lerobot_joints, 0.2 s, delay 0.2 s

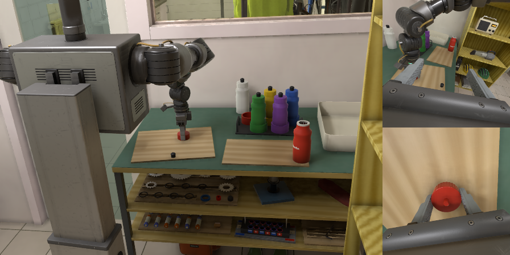R joints 83 7 -128 64 -52 10 -129, 586 -149 26, 0 0 -100, 98 21 0, 57. L joints 72 45 -112 130 13 -7 -122, 399 14 279, 18 -97 -18, -98 -18 0, 96. Torso joints 926. Base. Camera -1034 -645 830, 88 25 -41, 24 -97 -7
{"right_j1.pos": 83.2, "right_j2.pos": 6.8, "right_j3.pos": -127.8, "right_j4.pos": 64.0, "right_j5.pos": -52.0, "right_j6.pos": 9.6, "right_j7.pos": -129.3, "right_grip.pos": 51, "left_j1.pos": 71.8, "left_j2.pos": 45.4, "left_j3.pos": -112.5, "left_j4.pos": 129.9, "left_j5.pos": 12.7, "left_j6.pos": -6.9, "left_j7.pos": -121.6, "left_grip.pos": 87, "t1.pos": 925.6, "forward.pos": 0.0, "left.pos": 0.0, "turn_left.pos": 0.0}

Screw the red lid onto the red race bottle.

{"right_j1.pos": 83.8, "right_j2.pos": 7.2, "right_j3.pos": -127.6, "right_j4.pos": 65.2, "right_j5.pos": -52.3, "right_j6.pos": 9.0, "right_j7.pos": -129.0, "right_grip.pos": 43, "left_j1.pos": 71.8, "left_j2.pos": 45.3, "left_j3.pos": -112.4, "left_j4.pos": 129.9, "left_j5.pos": 12.7, "left_j6.pos": -6.9, "left_j7.pos": -121.6, "left_grip.pos": 87, "t1.pos": 925.5, "forward.pos": 0.0, "left.pos": 0.0, "turn_left.pos": 0.0}
